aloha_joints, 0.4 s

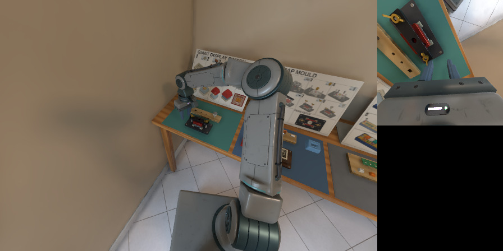R joints 6 44 49 92 -36 62 9, 550 249 70, -1 1 -100, -70 72 1, 35. Torso joints 449. Base. Camera 0 161 635, 64 8 -76, 13 -99 0
[0.096, 0.767, 0.854, 1.600, -0.623, 1.073, 0.154, 0.32, 0.449, 0.000, 0.000, 0.000]

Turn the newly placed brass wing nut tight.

[0.189, 0.768, 0.896, 1.632, -0.653, 1.070, 0.029, 0.32, 0.449, 0.000, 0.000, 0.001]
